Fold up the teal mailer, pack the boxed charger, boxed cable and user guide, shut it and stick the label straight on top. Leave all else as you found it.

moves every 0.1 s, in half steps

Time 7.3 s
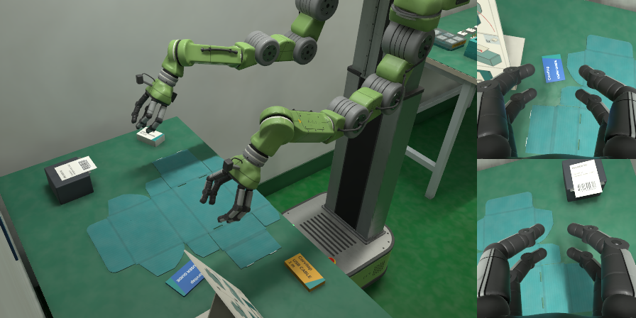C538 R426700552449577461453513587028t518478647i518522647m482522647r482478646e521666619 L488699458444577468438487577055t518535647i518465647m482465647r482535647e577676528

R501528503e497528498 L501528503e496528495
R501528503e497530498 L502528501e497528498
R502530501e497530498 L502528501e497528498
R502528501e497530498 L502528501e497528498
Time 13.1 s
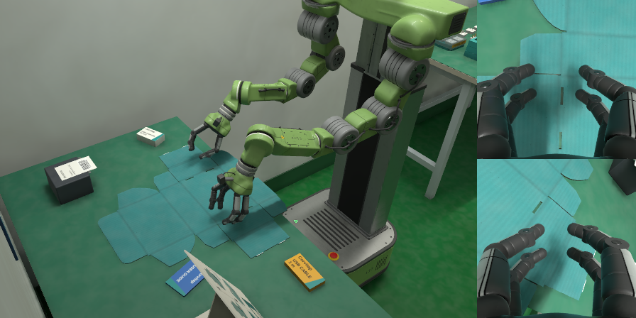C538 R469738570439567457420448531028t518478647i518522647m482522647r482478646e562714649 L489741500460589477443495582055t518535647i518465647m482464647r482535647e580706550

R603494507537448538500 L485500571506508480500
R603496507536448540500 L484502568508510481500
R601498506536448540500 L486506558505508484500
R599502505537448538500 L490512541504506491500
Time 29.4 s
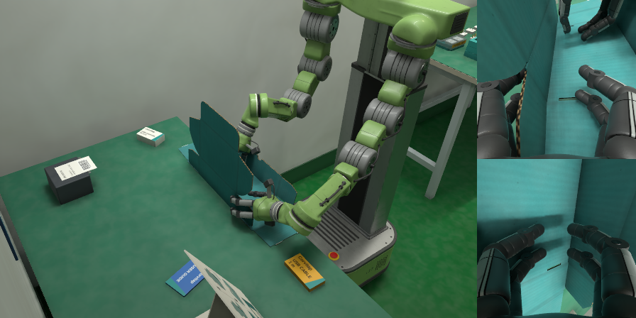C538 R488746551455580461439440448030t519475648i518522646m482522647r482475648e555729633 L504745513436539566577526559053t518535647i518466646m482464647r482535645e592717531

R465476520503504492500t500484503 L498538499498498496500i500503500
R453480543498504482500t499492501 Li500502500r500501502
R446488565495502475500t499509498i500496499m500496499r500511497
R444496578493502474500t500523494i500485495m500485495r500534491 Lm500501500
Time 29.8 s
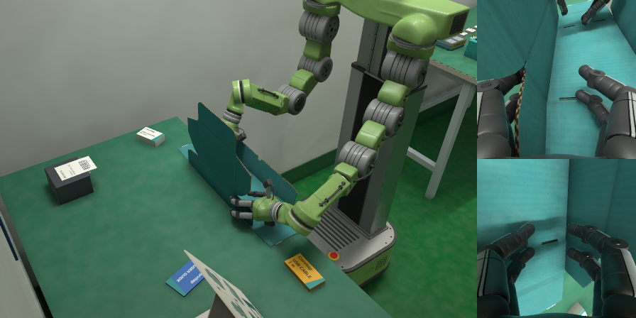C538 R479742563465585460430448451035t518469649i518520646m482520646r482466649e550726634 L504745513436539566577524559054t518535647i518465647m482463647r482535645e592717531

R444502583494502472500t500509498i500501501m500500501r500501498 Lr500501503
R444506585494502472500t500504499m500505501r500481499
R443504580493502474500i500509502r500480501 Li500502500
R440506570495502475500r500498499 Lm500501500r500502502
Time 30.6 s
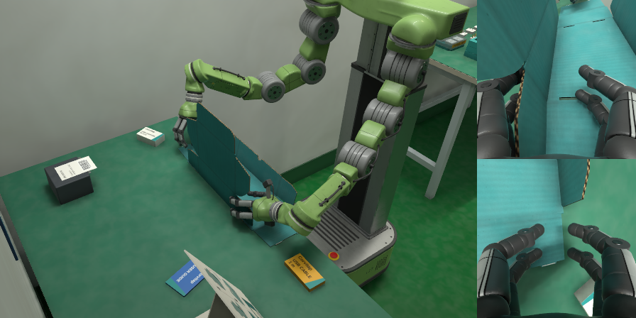C538 R456743588488588454418465455028t519478646i518522646m482522646r482473647e530716642 L504745513437539567577524559055t518535647i518464647m482464647r482535646e591717531

Rt500515495i500479493m500479493r500517495
Rt500499501i500501501m500501501r500503501
Rr500501502 Lr500503502
hold
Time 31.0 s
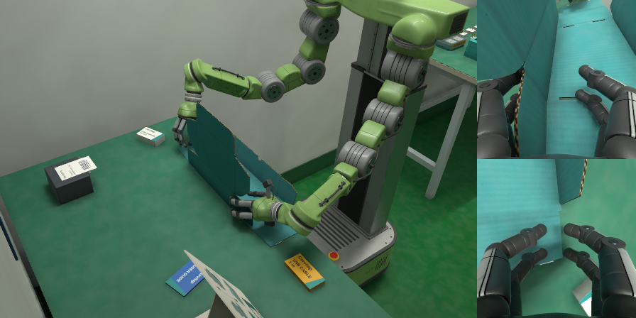C538 R456743588487588455418465455024t519479647i518519646m482519646r482479646e530716642 L504745513437539567577524559055t518535647i518464647m482465646r482535646e591717531

hold
R497506493 Lm500500501
R494508491
hold
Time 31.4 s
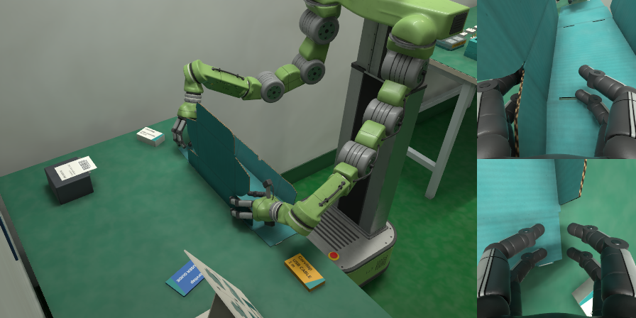C538 R455743587487588455418465455028t519478647i518522647m482522647r482478647e529716642 L504745513437540567577524559055t518535647i518464647m482465647r482535646e591717531

R496504495
hold
Lr500504503
R497504493
R490506472 Li500504500
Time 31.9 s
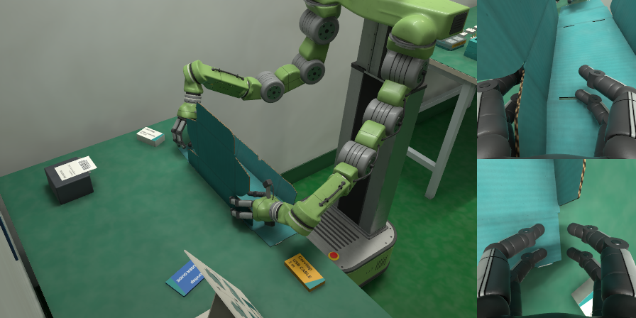C538 R455744586487588455418465455028t519478647i518522647m482522647r482478647e529716642 L504745513437540567577524559055t518535647i518464647m482465647r482535647e591717531

R483506449
R495506442 Lm500499500r500505502
R518504447
R538502467 Li500504499
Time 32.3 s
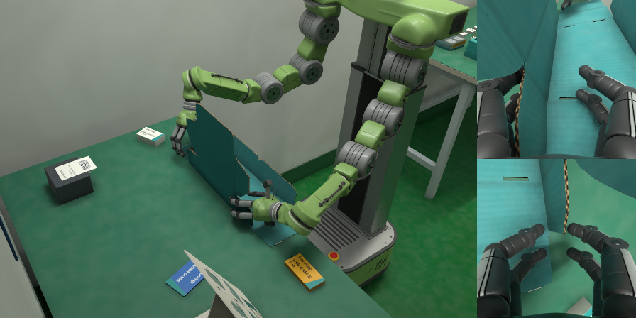C538 R457744575487588455418465455028t519478647i518522647m482522647r482478647e528714637 L504744513437540567577524559055t518535647i518465647m482464647r482536647e591717531

R549502491
R554504504
R555504507
R557504501498504496500 Lm500501500
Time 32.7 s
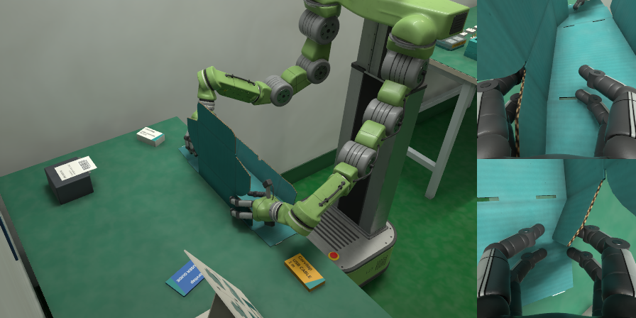C538 R469744577486588454418464456030t519478647i518524647m482522647r482478647e537719639 L504744513437540567577524559054t518535647i518465646m482464647r482535647e591717531

R556506491494508494500i500498499
R553506477489516491500i500497499
R548506467484524487500e537524510 Le506512509
R540506457483528486500i500496499 Li500503500r500505502
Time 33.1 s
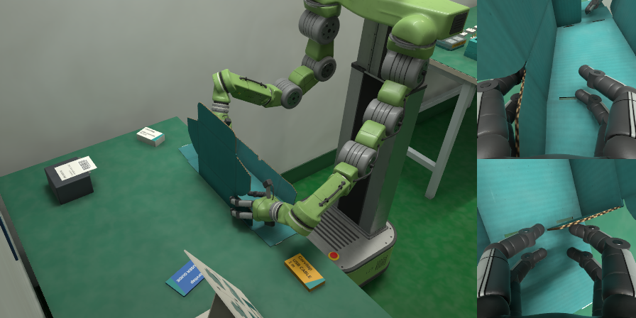C538 R480744572485584448410467472029t519478647i518523647m482522647r482478647e546723642 L504744513437540567577524559054t518535647i518465646m482465647r482535647e591716531

R533506450481528485500i500496499 Li500502500
R523506443480528482500
R512506441479528481500 Lm500500499
R500506438478528483500
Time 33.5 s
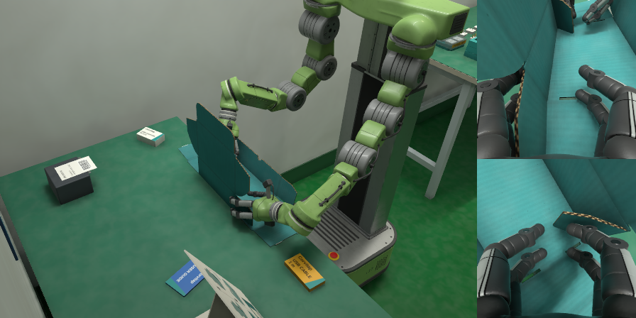C538 R485745560483578440403476497026t519478647i518520646m482522647r482478647e550725642 L504744513437539567577524559055t518535647i518464647m482465646r482535647e591716531

R492506440479524484500 Lr500506501
R490504460488516490500i500501500 Li500503499
R494498487497504498500
R503470517512486510500i500502501 Li500504499r500505502
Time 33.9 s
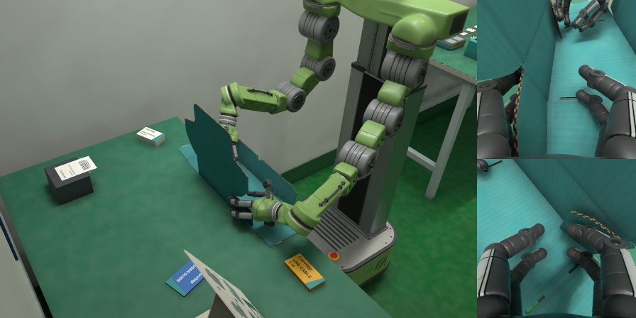C538 R484744554482575436402481506026t519478647i518520646m482522647r482478647e550726640 L504745513437539566577524559056t518535647i518463646m482465646r482536646e591716531

R510436540529472521500 Lm500499500
R514426559532466531500i500502501
R515436572529466536500 Lm500499501
R519454584527472539500 Li500505500m500500501
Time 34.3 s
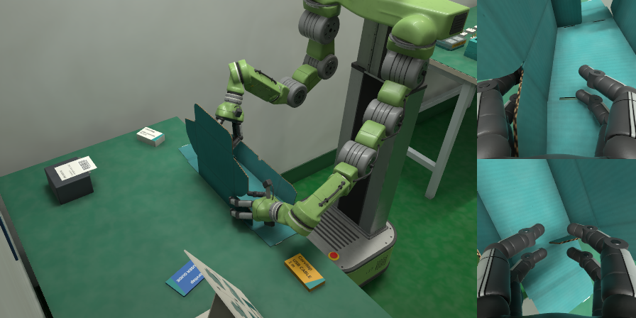C538 R488729568476582448411460478028t519478647i518522647m482522647r482478647e551721641 L504745513437539567577524559056t518535647i518464646m482464646r482536646e591716531

R523468589524478540500
R531484592523488539500e559530548 Lr500505503e506512509
R535496592518496538500
R540504593517500540500
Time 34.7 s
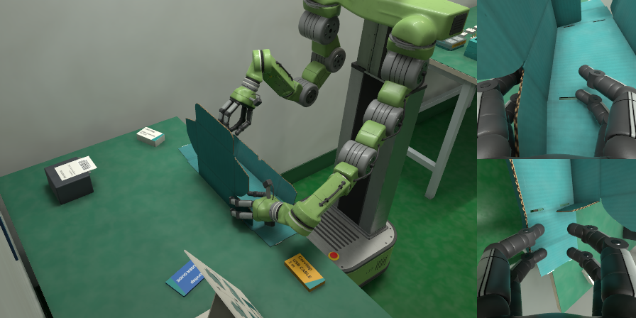C538 R494725586458579455426442466028t519478647i518522647m482522647r482478647e563727651 L504744513437539567577524559055t518535647i518464647m482464647r482535646e591716531

R538504592516502537500 Li500505499
R524504561512502525500
hold
Li500505499r500507502
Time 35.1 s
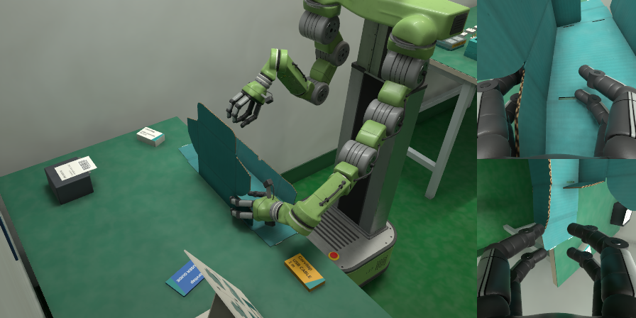C538 R499725600443573461438431462028t519478647i518522647m482522647r482478647e576731662 L504745513437539566577524559055t518535647i518464647m482464647r482535647e591716531

hold
Lr500507502
R497502498
hold
R496502499
Lr500507502
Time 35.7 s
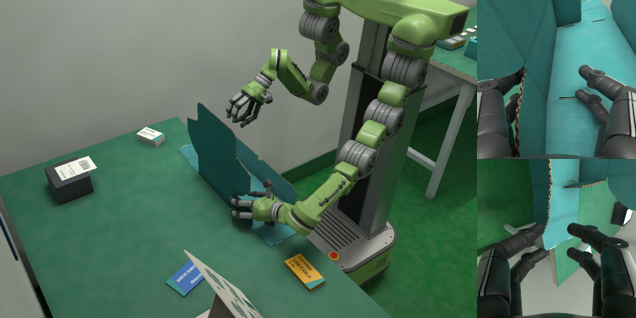C538 R499725600443573462438432462028t519478647i518522647m482522647r482478647e576731662 L504744513437539566577524559054t518535647i518465646m482464647r482535647e591716531

Lm500501500
hold
Li500504500m500501499r500508502
R497522501
R503564509
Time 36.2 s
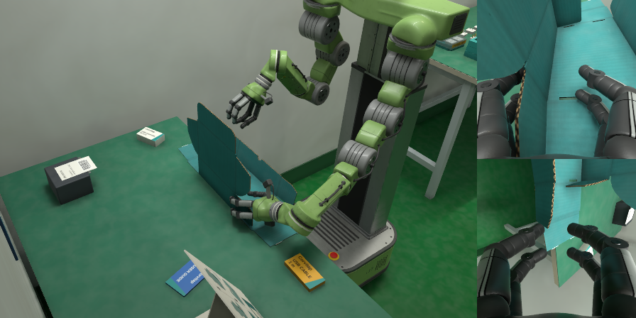C538 R499728601443573462438432462028t519478647i518522647m482522647r482478647e577732663 L504744513437539566577524559054t518535647i518465647m482465646r482535647e591716531

R501590513
R489588502
R474566485501498498500 Lm500499501
R461538468503496492500
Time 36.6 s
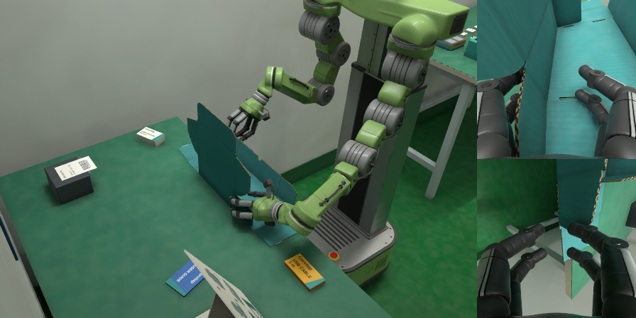C538 R497744600445574462437433461028t519478647i518522647m482522647r482478647e583736668 L504744513436539566577524559054t518535647i518465647m482465646r482535647e591716531

R458518454504492486500 Li500503499r500508501
R465504444507488478500
R483496441512490470500 Lr500509501
R507492442522496459500
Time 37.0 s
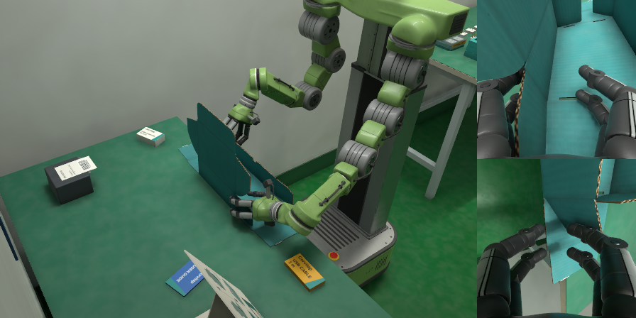C538 R493745590462585464429448453027t519478647i518521647m482522647r482478647e568733656 L504745513436539566577524559054t518535647i518465646m482464647r482536646e591716531

R524488442525496461500i500502500
R528484442523490476500 Lr500508503
R533484443518478490500
R534484444514462504500
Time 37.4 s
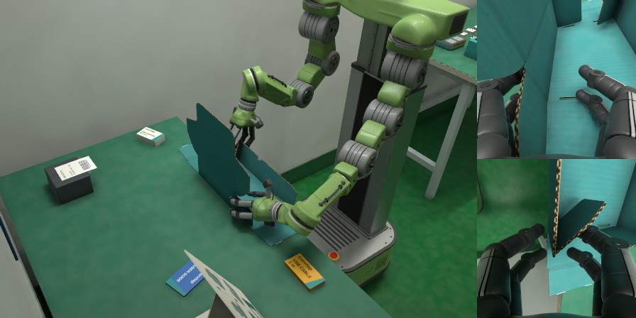C538 R500742578477594475429467438029t519478647i518523647m482522647r482478647e558723643 L504744513436539566577524559054t518535647i518465646m482464647r482536646e591716531

R530488455510460511500i500501500
R514496475504478505500
R500482493e494494491
R490442505i500499500 Li500503500m500501499
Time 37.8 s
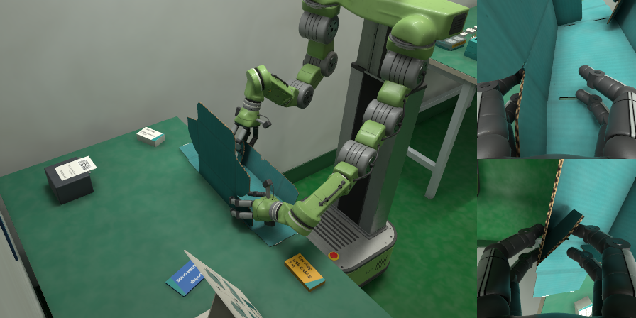C538 R502738575477594475441466427030t519477647i518524647m482522647r482474647e557722640 L504744513437540566577524559055t518535647i518465646m482464647r482536646e591716531

R482418510497510498500r500505499
R477426509494526494500r500504499
R473454501490544489500t500501499i500499500r500501500 Li500503500
R469480492485566486500
